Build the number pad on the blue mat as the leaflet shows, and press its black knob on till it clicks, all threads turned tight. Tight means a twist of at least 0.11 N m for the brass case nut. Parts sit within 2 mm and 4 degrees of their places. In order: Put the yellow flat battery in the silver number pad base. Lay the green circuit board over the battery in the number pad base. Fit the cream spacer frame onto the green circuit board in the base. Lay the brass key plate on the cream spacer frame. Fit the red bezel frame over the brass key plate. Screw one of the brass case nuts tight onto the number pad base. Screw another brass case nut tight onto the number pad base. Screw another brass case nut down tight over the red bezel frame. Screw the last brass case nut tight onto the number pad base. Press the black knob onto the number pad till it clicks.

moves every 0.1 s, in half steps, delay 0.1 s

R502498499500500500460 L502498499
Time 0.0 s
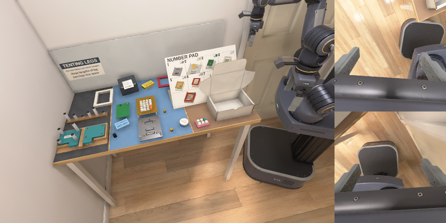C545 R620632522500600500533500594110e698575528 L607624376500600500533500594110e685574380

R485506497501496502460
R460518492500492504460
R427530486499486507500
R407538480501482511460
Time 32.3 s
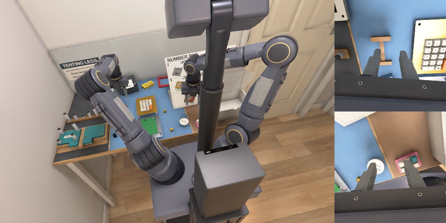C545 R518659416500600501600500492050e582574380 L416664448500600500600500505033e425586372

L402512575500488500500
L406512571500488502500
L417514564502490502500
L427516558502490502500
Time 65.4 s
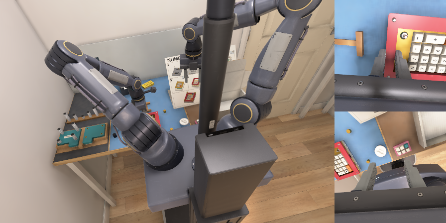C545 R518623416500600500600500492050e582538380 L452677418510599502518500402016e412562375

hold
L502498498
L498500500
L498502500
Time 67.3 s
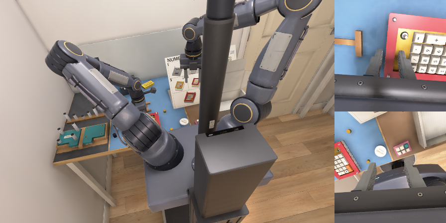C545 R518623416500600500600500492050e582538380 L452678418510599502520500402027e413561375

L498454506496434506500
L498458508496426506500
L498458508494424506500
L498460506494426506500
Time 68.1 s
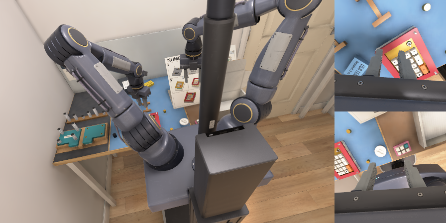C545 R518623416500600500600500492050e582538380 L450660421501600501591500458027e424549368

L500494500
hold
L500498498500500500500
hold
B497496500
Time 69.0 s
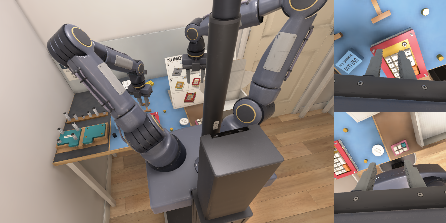C545 R522623414500600500600500492050e587538377 L454659419500600500595500468027e430548365

B468459499
B464454500
B460450500
B457447499
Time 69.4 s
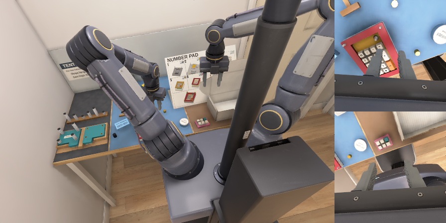C545 R540623404500600500600500492050e605538368 L473659410500600500594500467027e448548356

B455444499
B455443499
B455442499
B455443499
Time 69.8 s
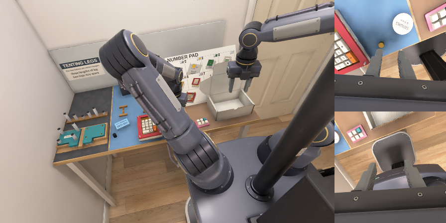C545 R566623391500600501600500492050e630538355 L498658396500600500594500467027e473548343

B458448499
B461451499
B465455499
B470461500
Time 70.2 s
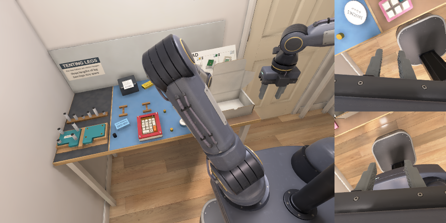C545 R591623377500600500600500491050e655538341 L524658383500600500594500467027e498549330

B474468500
B480475500
B486482500
B493491500
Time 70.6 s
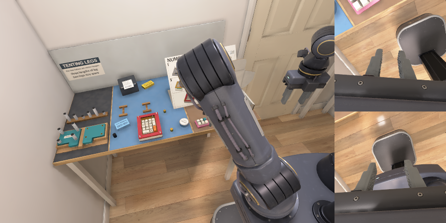C545 R606623370500600500600500491050e671538333 L539658376500600500594500467027e514549322

B497496501
B501495505
B503488512
B504481520
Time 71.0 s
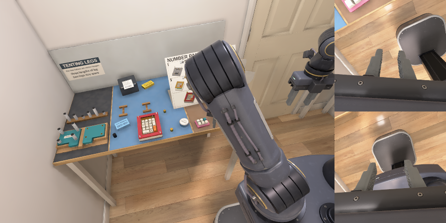C545 R609623368500600500600500492050e674538332 L542659373500600500594500467027e517549320

B506475526
B507469533
B509464539
B510458545
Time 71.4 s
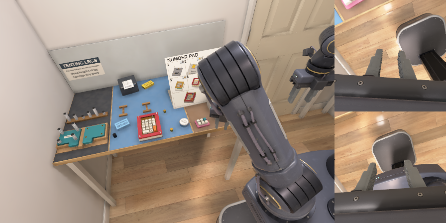C545 R613623372500600501600500499050e680538340 L546658373500600500596500474027e524549318

B512453550
B514447556
B516443561
B517440565
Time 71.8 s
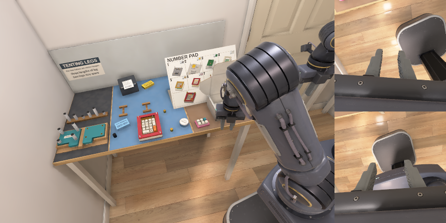C545 R619623380500600501599500513050e690538359 L552658371500600500599500488027e538549314

B517437568
B518433572
B519430575
B521427579
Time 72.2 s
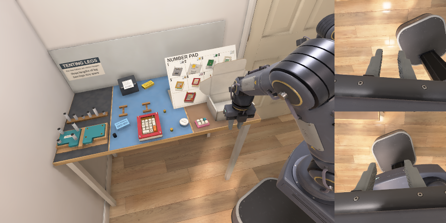C545 R625623393500600501595500531050e698538385 L561658371500600500600500507027e558549312

B521426579
B522425580
B522424582
B522425581
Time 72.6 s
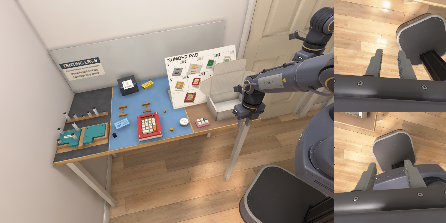C545 R629623409500600501585500552050e702538418 L571658374500600500596500529027e582549315

B521427579
B520429577
B520428578
B519432573
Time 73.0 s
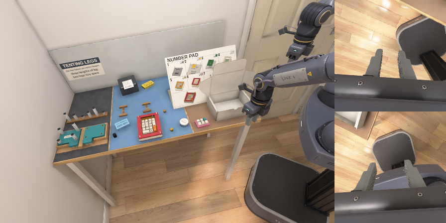C545 R629623423500600500573500568050e698538451 L579658377500600500588500548027e604549324

B519434571
B518436569
B516441563
B515444560
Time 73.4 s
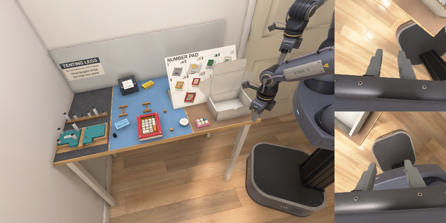C545 R625623440500600500556500583050e688538479 L588658384500600500575500567027e622549335

B513449555
B511455549
B510459544
B509465537
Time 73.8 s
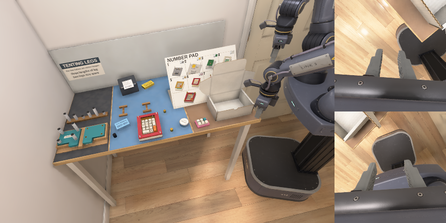C545 R621623450500600500542500591050e677538499 L593658389500600500563500578027e634549347

B507471530
B505478524
B504484517
B502490510
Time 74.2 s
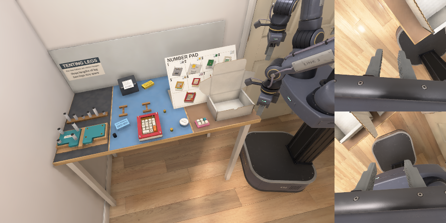C545 R617623456500600500533500594050e668538509 L595658393500600500556500583027e640549354

hold
hold
hold
hold
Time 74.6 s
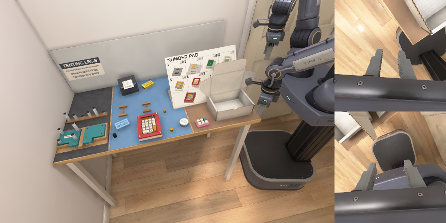C545 R617623457500600500532500595050e667538512 L595658393500600500554500584027e642548356

hold
R480484510505520507480
R455470521511544516500
R435458531514562522500
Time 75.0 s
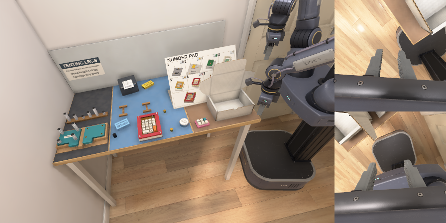C545 R615622458498600502536499593050e667538511 L595658393500600500554500584027e642549356

R426454541519572525500
R425464557525572524500
R429478575528568521500
R435494588530560517500
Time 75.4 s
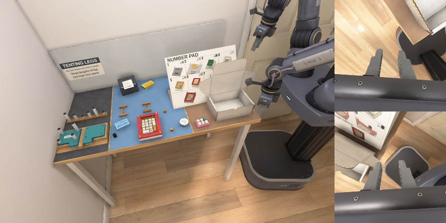C545 R600614466487597519575497566030e663538508 L595658393500600500554500584027e642549356

R441504595529554513500
R447510596531550510500
R448510598531550510500
R449510595529550511500
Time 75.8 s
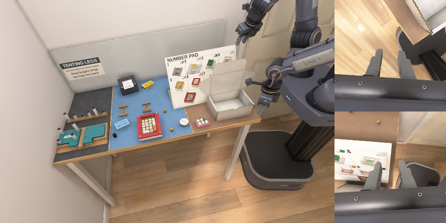C545 R588614485491590543595495530030e654539503 L595658393500600500554500584027e642548356

R449514593526552509500
R447526586516550507500
R447538573503546507500
R445550565491544508500
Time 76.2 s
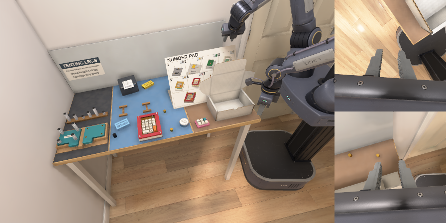C545 R576617503505581559600499494030e642544498 L595658393500600500554500584027e642548356

R444560558483544509500
R442564556480544510500
R441564554480542510500
R442564550480536510500
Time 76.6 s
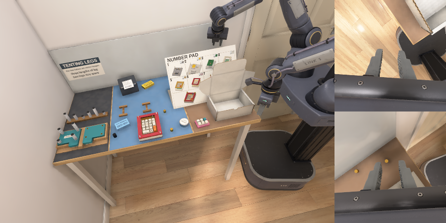C545 R564629516518586547593502462030e628554500 L595658393500600500554500584027e642548356

R442566546481526508500
R442566538485502505500
R442570527489474504500
R442572517494448503500
